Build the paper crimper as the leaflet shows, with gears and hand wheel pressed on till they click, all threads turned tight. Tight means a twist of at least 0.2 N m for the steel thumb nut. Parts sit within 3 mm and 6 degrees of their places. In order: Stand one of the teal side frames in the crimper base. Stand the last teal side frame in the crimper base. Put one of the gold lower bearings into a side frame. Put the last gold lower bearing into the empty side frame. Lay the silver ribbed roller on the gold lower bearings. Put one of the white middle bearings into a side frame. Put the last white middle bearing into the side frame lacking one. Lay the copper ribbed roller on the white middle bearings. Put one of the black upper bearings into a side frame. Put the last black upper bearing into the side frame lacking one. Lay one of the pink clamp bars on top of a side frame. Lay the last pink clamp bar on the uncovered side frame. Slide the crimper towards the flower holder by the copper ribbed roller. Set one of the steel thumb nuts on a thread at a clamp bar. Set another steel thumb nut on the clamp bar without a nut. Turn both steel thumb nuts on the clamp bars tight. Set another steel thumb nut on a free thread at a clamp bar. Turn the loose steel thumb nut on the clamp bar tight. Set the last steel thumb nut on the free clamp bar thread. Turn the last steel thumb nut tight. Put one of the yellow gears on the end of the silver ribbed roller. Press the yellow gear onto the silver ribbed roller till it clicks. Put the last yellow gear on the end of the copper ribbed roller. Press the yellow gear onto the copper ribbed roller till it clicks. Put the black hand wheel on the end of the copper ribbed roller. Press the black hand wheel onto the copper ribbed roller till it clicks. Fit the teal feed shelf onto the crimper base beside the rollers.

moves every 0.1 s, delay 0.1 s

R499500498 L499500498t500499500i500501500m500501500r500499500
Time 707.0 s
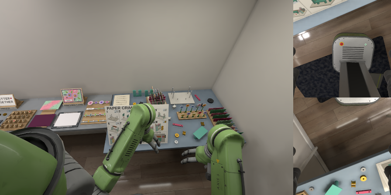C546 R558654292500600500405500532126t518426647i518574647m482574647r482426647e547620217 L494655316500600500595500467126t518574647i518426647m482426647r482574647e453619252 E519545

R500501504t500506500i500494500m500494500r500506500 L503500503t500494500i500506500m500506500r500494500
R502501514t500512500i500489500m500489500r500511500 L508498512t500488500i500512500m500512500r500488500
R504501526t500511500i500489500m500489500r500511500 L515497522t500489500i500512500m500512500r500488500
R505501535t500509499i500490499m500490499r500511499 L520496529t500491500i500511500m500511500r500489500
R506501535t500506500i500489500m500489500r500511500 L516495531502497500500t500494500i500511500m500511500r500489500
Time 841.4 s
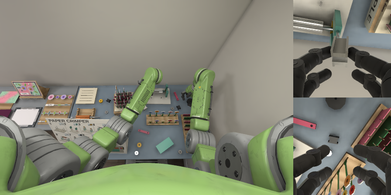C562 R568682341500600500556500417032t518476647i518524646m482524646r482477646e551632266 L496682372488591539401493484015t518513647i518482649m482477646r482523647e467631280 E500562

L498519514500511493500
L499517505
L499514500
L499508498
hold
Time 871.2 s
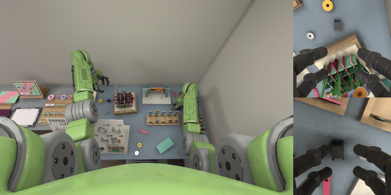C562 R560713344499600505406500465032t519476646i518524647m482524646r482477646e551641265 L423679361516599494541499591041t518529647i518471647m482471647r482528647e436613290 E500562

L499555493
L501546496500501500500
L501536498
L501526499
L501518499
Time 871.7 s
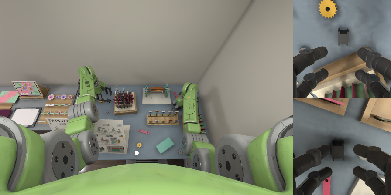C562 R560713344499600505406500465032t519476646i518524647m482524646r482477646e550641265 L421704358519598491543500590041t518529647i518471647m482471647r482528647e433621293 E500562

L501508500
R501499499 L501502499
hold
hold
hold
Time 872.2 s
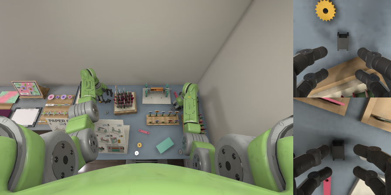C562 R560713344499600505406500465032t519476646i518524647m482524646r482477646e550641265 L422708358518598492543500590041t518529647i518471647m482471647r482528647e433622293 E500562

hold
hold
L501499498
hold
L501499499
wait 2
R501503502
R503506504
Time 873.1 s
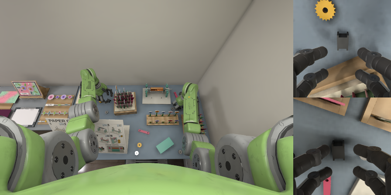C562 R560713344499600505406500465032t519476646i518524647m482524646r482477646e550641265 L422708358518598492543500590041t518529647i518471647m482471647r482528647e433622293 E500562

R503510504500499501500
R502511502
R501511500
R501508500
R500505499
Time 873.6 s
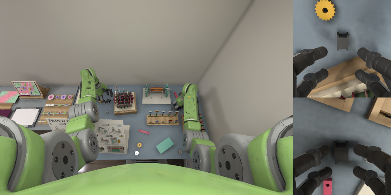C562 R561718346498600505407499464032t519476646i518524647m482524646r482477646e551641268 L422708358518598492543500590041t518529647i518471647m482471647r482528647e433622293 E500562

hold
hold
hold
Rt500511500i500490500
hold
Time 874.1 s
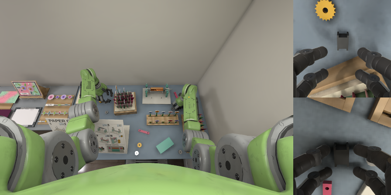C562 R561720346498600505407499464028t519478646i518522647m482524646r482477646e551641268 L422708358518598492543500590041t518529647i518471647m482471647r482528647e433622293 E500562

Ri500491500
Rt499505500i500493499
Rt499507499i500488498
Rt499509498i500487497
Rt499511497i500486496
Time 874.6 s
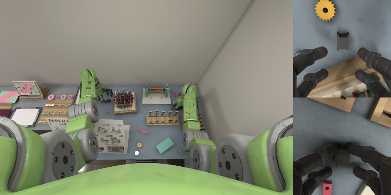C562 R561719346498600505407499464016t518485648i518517648m482524646r482477646e551641268 L422708358518598492543500590041t518529647i518471647m482471647r482528647e433622293 E500562

Rt500513495i500483494
Rt500514494i500482493
hold
hold
R500491499
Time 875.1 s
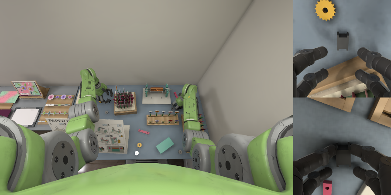C562 R561719346498600505407499464015t518486647i518517648m482524646r482477646e551641268 L422708358518598492543500590041t518529647i518471647m482471647r482528647e433622293 E500562

R500481499
R499476501500501500500
R497475504499502500500
R493471514496503501500
R488465525493506502500
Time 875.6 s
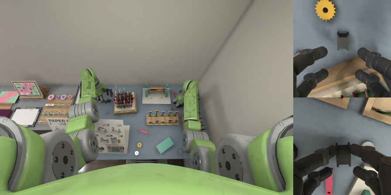C562 R559708349497600503406498467015t518486647i518518648m482524646r482477646e551640271 L422708358518598492543500590041t518529647i518471647m482471647r482528647e433622294 E500562

R484460535491509502500
R481458541492511501500
R478461543496513500500
R475469541501515498500
R472484533506515497500
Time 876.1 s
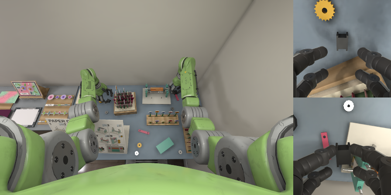C562 R549688369496600494401496488015t518486647i518518648m482524646r482477646e549626295 L422708358518598491543500590041t518529647i518471647m482471647r482528647e433622292 E500562

R472497525509513497500
R478508515508509498500
R486513509506505499500
R494515503
R499513500
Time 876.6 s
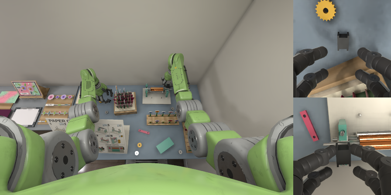C562 R539692378500600505400500503015t518486647i518518648m482524646r482477646e544626298 L422708358518598492543500590041t518529647i518471647m482471647r482528647e433622293 E500562

R501507499
hold
R501499498
hold
hold
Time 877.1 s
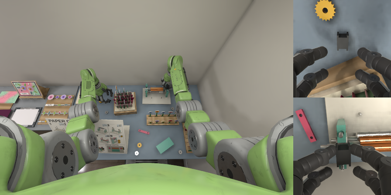C562 R539694378500600505400500502015t518486647i518518648m482524646r482477646e544626297 L422708358518598492543500590041t518529647i518471647m482471647r482528647e433622293 E500562

hold
R502503499501500502500
R503506500501500503500
R502506499
R501504499
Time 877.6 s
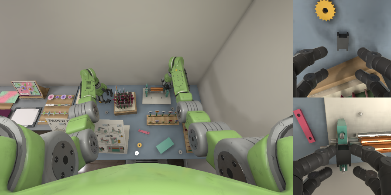C562 R539696378497600506400497502015t518486647i518518648m482524646r482477646e545626297 L422708358518598492543500590041t518529647i518471647m482471647r482528647e433622293 E500562

hold
R500500499
hold
hold
hold
R501504498501500501500
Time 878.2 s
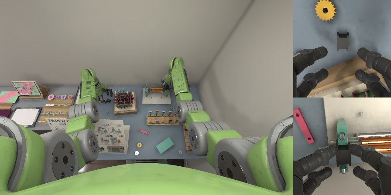C562 R539697379497600506400497502015t518486647i518518648m482524646r482477646e545626297 L422708358518598492543500590041t518529647i518471647m482471647r482528647e433622293 E500562

R501507498
R502508498501501501500
R501506499
R501504499501500500500
R500500499
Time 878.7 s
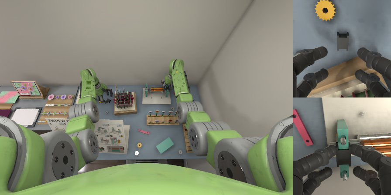C562 R539700378496600507400496503015t518486647i518518648m482524646r482477646e545627297 L422708358518598492543500590041t518529647i518471647m482471647r482528647e433622293 E500562

hold
hold
hold
hold
Rt501500500i500497499 L502505501t500495500i500505500m500505500r500495500
Rt500501500i500499500 L503510503t500495499i500507499m500507499r500493499
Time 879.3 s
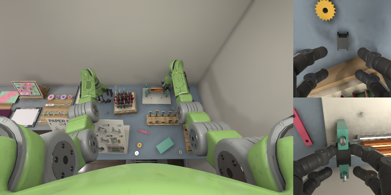C562 R539700378496600508400496503015t518486647i518518648m482524646r482477646e545627296 L422708358518598492543500590041t518529647i518471647m482471647r482528647e433622293 E500562

Rt500499500i500501500m500501500r500499500 L503511502500500499500t500498500i500502500m500502500r500498500
R501498499t500499500i500501500m500502500r500498500 L503509500t500497499i500504499m500504499r500496499
R501491499t500498499i500502499m500503500r500497500 L502505499500500500500t500490497i500513496m500513496r500487496
R501483498t500498499i500502499m500504500r500496500 Lt500498499i500503499m500503499r500497499
R500479497t500491499i500507499m500506500r500494500 Lt500502501i500497501m500497501r500503501
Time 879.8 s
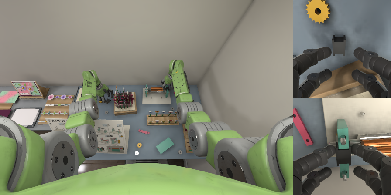C562 R540698378496600508400496503021t518483647i518520648m482526646r482474646e545628296 L423713359519598491543500590021t518519645i518482644m482482644r482517644e433621296 E500562

R500479494499500501500t500492500i500505499m500503500r500497500
R502480486499500503500t500495500i500503499m500501500r500499500
R506484476500500504500i500500499m500497500r500502500
R511491467500500502500m500496500r500504500
R516497464500500499500i500499500m500495500r500505500
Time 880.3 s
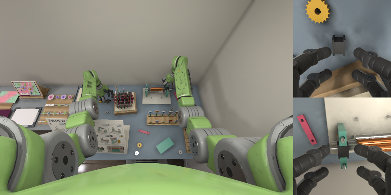C562 R541689371492599508400492503033t518476647i518525647m482529646r482472646e547632287 L423713359519598491543500590030t518523646i518477646m482477646r482523646e433622296 E500562

R518501466499500498500 L500498498
R516503472499500497500
R511503481
R507503488
R504501494
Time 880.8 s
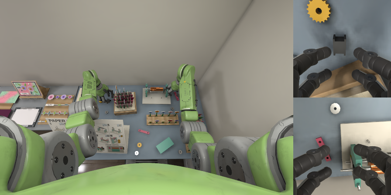C562 R548689358496600508400495503032t518476647i518524647m482524646r482476646e548636277 L423712359519598491543500590030t518523646i518477646m482477646r482523646e432622297 E500562

hold
hold
hold
L499503497
L498507496500499500500
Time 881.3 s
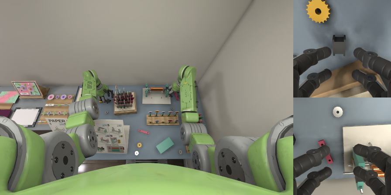C562 R549690357496600508400496503032t518476647i518524647m482524646r482476646e549637275 L423713359519598491543500590030t518523646i518477646m482477646r482523646e432622296 E500562

L498510496
L498510498
L499509499
L500508499
hold
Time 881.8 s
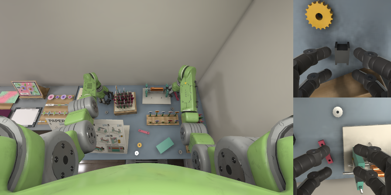C562 R549690357496600508400496503032t518476647i518524647m482524646r482476646e549637275 L422718358519598491542500591030t518523646i518477646m482477646r482523646e431621298 E500562

hold
L501499498
hold
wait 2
Lt500490500i500510500
hold
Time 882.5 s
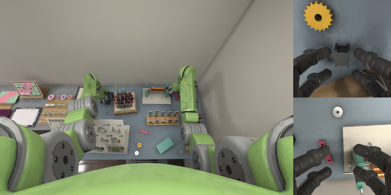C562 R549690357496600508400496503032t518476647i518524647m482524646r482476646e549637275 L422719358519598491542500591030t518523646i518477646m482477646r482523646e431621298 E500562

Li500509500
Lt500495500i500507500
Lt500492499i500511499
Lt500490498i500513498
Lt500487497i500515496
Lt500486494i500518493
Lt500485492i500517493
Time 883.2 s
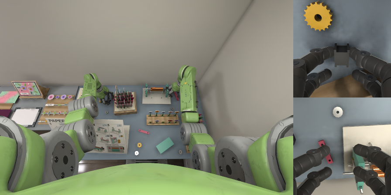C562 R549690357496600508400496503032t518476647i518524647m482524646r482476646e549637275 L422719358519598491542500591016t518515648i518483649m482477646r482523646e431621299 E500562

hold
hold
hold
L500491498
L500481498
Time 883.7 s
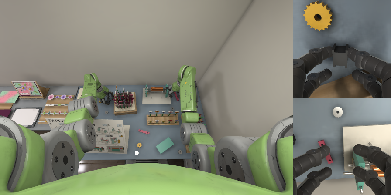C562 R549690357496600508400496503032t518476647i518524647m482524646r482476646e549637275 L422719358519598491542500591015t518513646i518481649m482477646r482523646e431622298 E500562

L500469499500499500500
L500462499500498500500
L500451501500497500500e503489492
L500442503499495501500
L500437507499492501500
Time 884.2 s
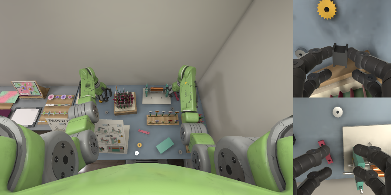C562 R549690357496600507400496503032t518476647i518524647m482524646r482476646e549637275 L422699359519598493539500592015t518512646i518481649m482477646r482523646e434619291 E500562

L501437510499489500500
L505438515498483500500
L512442518498476501500
L524452520498469501500
L537464519498464501500
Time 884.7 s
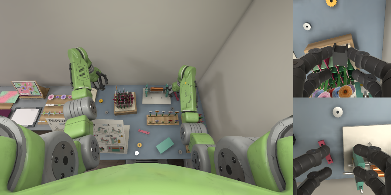C562 R549690357496600507400496503032t518476647i518524647m482524646r482476646e549637275 L424671365519598496514501599015t518512646i518481649m482477646r482523646e434611293 E500562

L550477517497460501500
L559488513498458500500
L563496509499459500500
L564501506499461499500
L564503505500463499500
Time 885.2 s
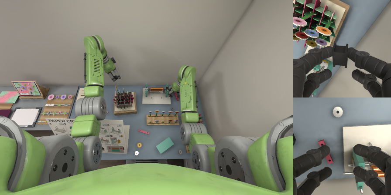C562 R549690357496600507400496503032t518476647i518524647m482524646r482476646e548637275 L453660374516599507440504580015t518512646i518481649m482477646r482523646e448615294 E500562

L563506504501464498500
L562511503501464498500
L560517503501465497500
L553526503502469497500
L543536502502474497500
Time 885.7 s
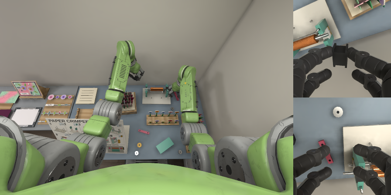C562 R549690357496600508400496503032t518476647i518524647m482524646r482476646e548637275 L486666378510598516404506528015t518512646i518481649m482477646r482523646e462621294 E500562

L527544501501482497500
L514545501501488498500
L505540500
L500532499501497499500
L497523499
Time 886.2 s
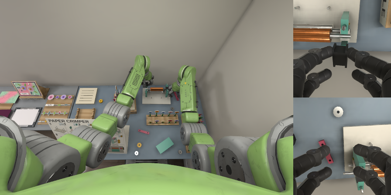C562 R549690357496600508400496503032t518476647i518524647m482524646r482476646e548637275 L497688379508598520400508504015t518512646i518481649m482477646r482523646e466625293 E500562

L498514499
L499507498
hold
hold
hold
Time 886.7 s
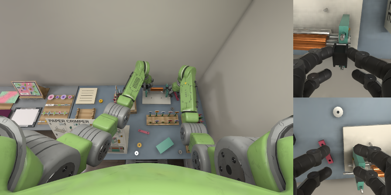C562 R549690357496600508400495503032t518476647i518524647m482524646r482476646e548637275 L497694378509598520400508503015t518512646i518481649m482477646r482523646e466626293 E500562

hold
hold
L498499499
hold
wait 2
L498502500501501497500
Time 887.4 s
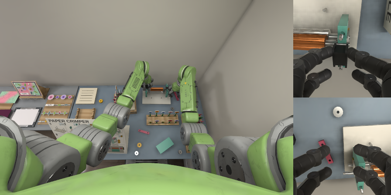C562 R549690357496600508400495503032t518476647i518524647m482524646r482476646e548637275 L496694379509598520400508503015t518512646i518481649m482477646r482523646e465626293 E500562

L498505500502502495500
L498507499
L499506499
hold
hold
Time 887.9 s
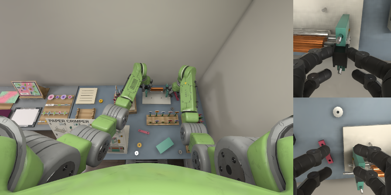C562 R549690357496600508400496503032t518476647i518524647m482524646r482476646e548637275 L496697379513597522401512505015t518512646i518481649m482477646r482523646e464627292 E500562

hold
L499503499499500500500
L499507499498500500500
L500508500
L500506499
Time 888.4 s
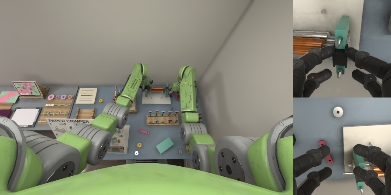C562 R549690357496600508400496503032t518476647i518524647m482524646r482476646e548637275 L496699379513597520401512504015t518512646i518481649m482477646r482523646e464626294 E500562

L500503499
hold
hold
hold
Rt500503499i500497499m500498500r500502500 Lt500500501i500510497
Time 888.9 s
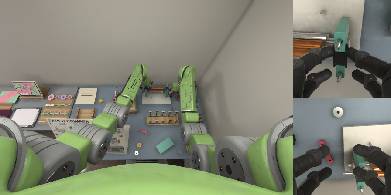C562 R549690357496600508400495503032t518476647i518524647m482524646r482476646e548637275 L496700379513597520401512504015t518512646i518481649m482477646r482523646e464627294 E500562

Rt500509497i500487496m500489497r500511497 Lt500501500i500501500
Rt500503499i500496499m500497499r500503499 Li500499500m500499500r500501500
Rt500508498i500489497m500489497r500511497 Lt500500499i500498500m500498500r500502500
Rt500496502i500506502m500504502r500496502 Lt500501499i500497499m500497500r500503500
L499499499t500502500i500497500m500496500r500504500
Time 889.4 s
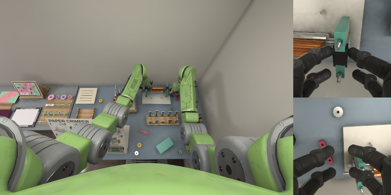C562 R549690357496600508400495503015t518484645i518515644m482516644r482484644e548637275 L496700379513597520401512504020t518515646i518479649m482476646r482524646e464627294 E500562

Lt500508500i500493499m500495500r500505500
Lt500508500i500496498m500497500r500502500
Ri500501500 Lt500506500i500499498m500500501r500499500
Lm500503500r500497500
R496498496500498500500 Lm500504500r500496500
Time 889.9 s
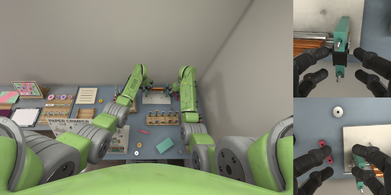C562 R549690357496600508400495503028t518478647i518522647m482522647r482479647e548637275 L496700379513597520401512504032t518523646i518475647m482472647r482528646e464627294 E500562

R490495490499496499500 Li500501500m500504500
R481490481498494499500 L499494499
R471486471497491499500 L499484498
R464484463496488499500 L499472498
R459484457495485499500 L499463497
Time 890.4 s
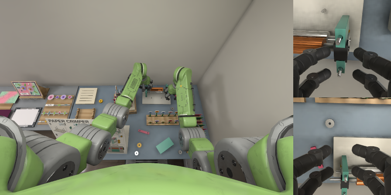C562 R537684345497600503401497490028t518478647i518522646m482522647r482479647e545638267 L496694379513597520401513504031t518523646i518476647m482476647r482524646e464627292 E500562

R457487454494482500500 L497454492499500501500
R457490453493479500500 L494446484498500502500
R458495452494475500500 L489444474496500504500
R458501450495471501500 L482448464495500506500e496490486
R460510450497467502500 L471459458495500506500e490492478
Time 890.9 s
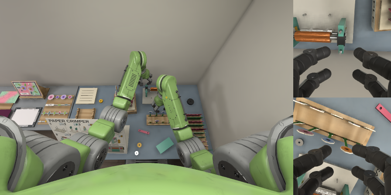C562 R515681321499600493413496451028t518478647i518522646m482522647r482479647e543636255 L491668369508598517400508504031t518523646i518476647m482476647r482524646e462625287 E500562

R462520452500463502500 L459473456496500504500
R463531456503463502500 L451487459499500500500
R465540463504465502500 L450498464502500497500
R470545472504471501500 L454505469503500496500
R476546481504478501500 L463508474502500496500
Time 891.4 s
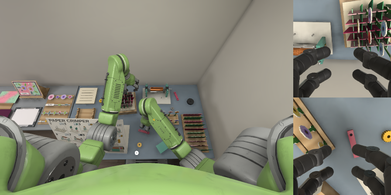C562 R498697301501600497458498409028t518478647i518522646m482522647r482479647e548641246 L468661349510598518401509504031t518523646i518476647m482476647r482524646e452629268 E500562

R485543488503486501500 L474509480502501497500
R493538494501493501500 L484508486501500498500
R497529497501497502500 L492505491
R499520499 L498502496500500500500
R500511499 L500500498
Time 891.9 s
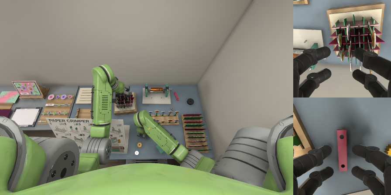C562 R493714298501600500471500404028t518478647i518522646m482522647r482479647e548643245 L460664343514597520401513504031t518523646i518476647m482476647r482524646e449631259 E500562

R501504499500500500500
hold
hold
R500500499
hold
hold
R500500499 L501500499
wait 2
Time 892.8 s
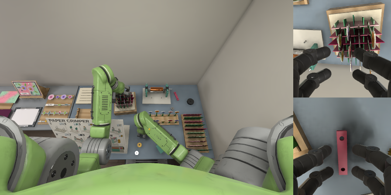C562 R493717298500600500471500404028t518478647i518522646m482522647r482479647e548644245 L460664343513597520401513505031t518523646i518476647m482476647r482524646e449631258 E500562

hold
R500505499
R500509498500499501500
R501510498 L501499499
R501508499
hold
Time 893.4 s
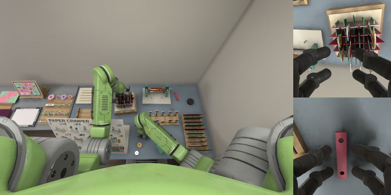C562 R493720297500600500472500404028t518478647i518522646m482522647r482479647e548644245 L460664343513597520401513505031t518523646i518476647m482476647r482524646e449631259 E500562

R500501499
hold
hold
Rt500504500i500498500m500497500r500503500
Rt500506500i500495500m500495500r500505500
Rt500506500m500495500r500505500
